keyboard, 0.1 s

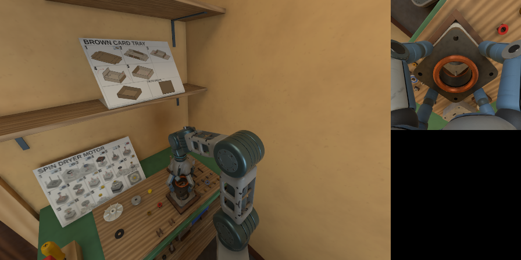R -68 583 481, 0 100 0, -68 0 73, 99, tips 0 -59 157, 59 0 158, 0 59 158, -59 0 158. Base. Camera 731, 0 50 87, 100 0 0

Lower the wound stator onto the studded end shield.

> f3 x15
